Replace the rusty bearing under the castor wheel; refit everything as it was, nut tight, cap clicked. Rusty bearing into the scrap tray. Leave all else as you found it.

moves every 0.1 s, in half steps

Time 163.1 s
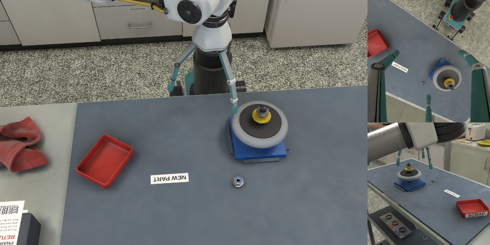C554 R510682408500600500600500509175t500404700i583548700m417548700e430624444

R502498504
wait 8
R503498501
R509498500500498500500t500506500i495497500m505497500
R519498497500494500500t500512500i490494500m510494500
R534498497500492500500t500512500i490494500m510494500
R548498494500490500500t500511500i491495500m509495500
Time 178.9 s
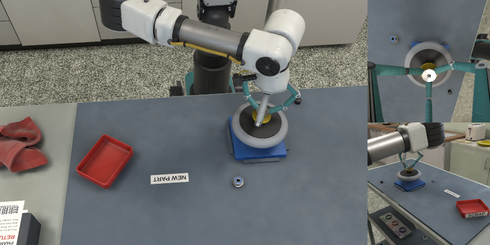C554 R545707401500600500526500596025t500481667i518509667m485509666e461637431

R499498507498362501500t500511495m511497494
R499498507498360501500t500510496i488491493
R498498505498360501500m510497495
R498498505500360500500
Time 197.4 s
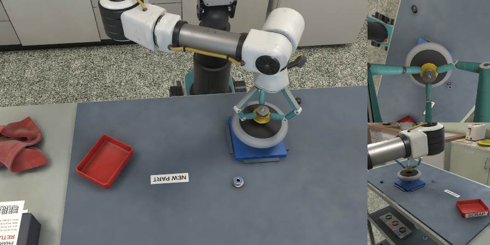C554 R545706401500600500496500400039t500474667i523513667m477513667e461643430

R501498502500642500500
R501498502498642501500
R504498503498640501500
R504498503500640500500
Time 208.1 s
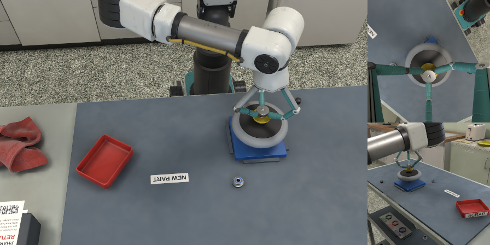C554 R544706401500600500587500549028t500481668i518510668m482510668e461635431

R504498503500412500500t500503497i496497497m505498497
R504498503500386500500t500507495i492494495m510495494
R504498503500370500500t500510494i489493494m513494493
R502496504498362501500
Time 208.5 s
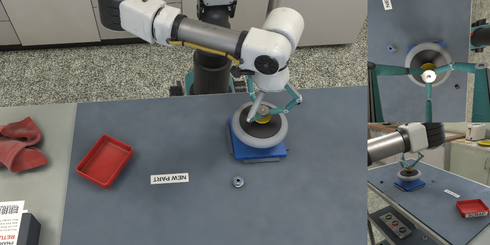C554 R544706401501600500548499588026t500481667i517509667m483510667e461637431

R502496504498360501500t500508496i491495495m509496495
R502496504498358501500t500506497i493496496m508496496
R502496504500358500500i493495496e502504499
R502496504500358500500t500508496i492495495m510495495
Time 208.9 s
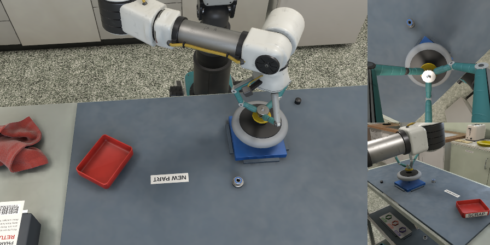C554 R544706400500600500471500596026t500481667i517510667m482510667e461639431

R502496504500358500500t500509496i490494495m511495495
R502496504500358500500t500508496i491495495m510496495
R500496504500358500500t500509496i490494495m511495495
R500496504497358499500i490494494m511495494
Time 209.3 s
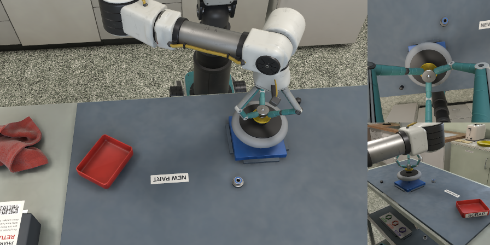C554 R545706401500600501411500546026t500481667i517509667m483510667e461640430

R500496504499358498500
R500494504499360498500
R500494504500360500500t500509495
R500494504498360501500
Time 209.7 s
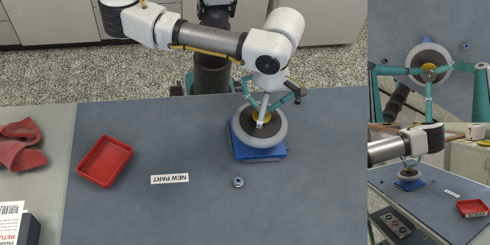C554 R545706401500600500405500469026t500481667i517509667m483510667e461641430

R500494504498358501500
R500494504500358500500
R501494502500358500500
R501494502500358500500
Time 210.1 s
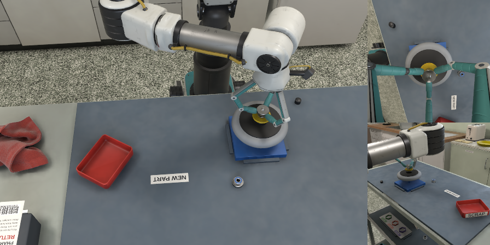C554 R545706401500600500456500410026t500481666i517509667m484510667e461642430

R501494502499358498500
R501494502500358500500
R501496502500358500500
R501498502500366500500
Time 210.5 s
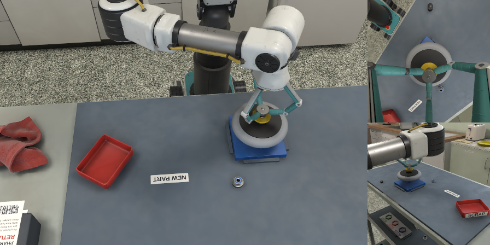C554 R544705401500600500533500406025t500482666i517509667m484511667e461643430

R502498504500404500500
R502498504500446500500
Rt500508497i489494494m510493495
Rt500505499i492496496m506495497
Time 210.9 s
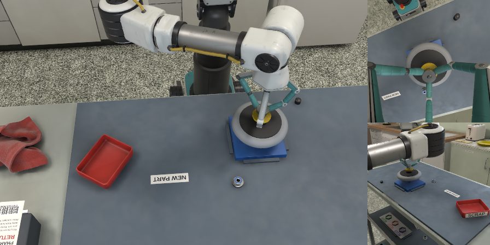C554 R544705401500600500569500428025t500482666i517509667m484510667e461644430

hold
hold
R501486502t500506497
R499472503
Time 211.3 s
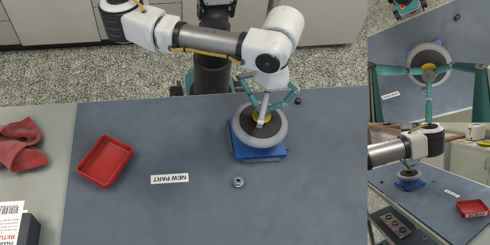C554 R544705401500600500570500428026t500481667i517509667m483510667e461644430

R492450502
R476442501
R441462498500504500500i492495496m508495496e445482511
R406494495500506500500e417496516
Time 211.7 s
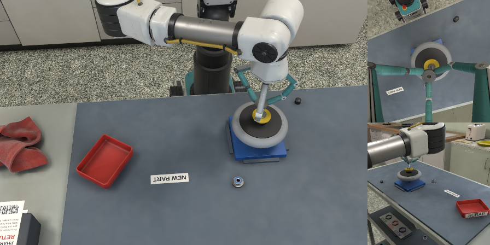C554 R541697401500600500570500428026t500481667i517510667m483510667e458640431

R382526491500510500500e395514523
R374540488500512500500m507496496e389528528
R373546491501516502500
R376550492501516502500
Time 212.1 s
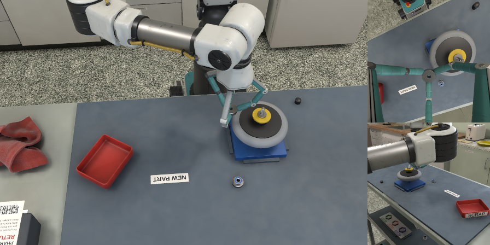C554 R521703399501600500565500424026t500481667i517509667m483510667e440643435

R378552491501516502500
R380558492500516500500
R386568494500516500500
R394578494501516502500
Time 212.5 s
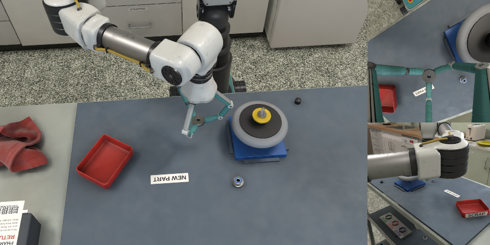C554 R501713397501600500557500418026t500481667i517509667m483510667e424649442

R412590494501514502500
R431596496501514502500
R456590497498516501500
R476574501498516501500
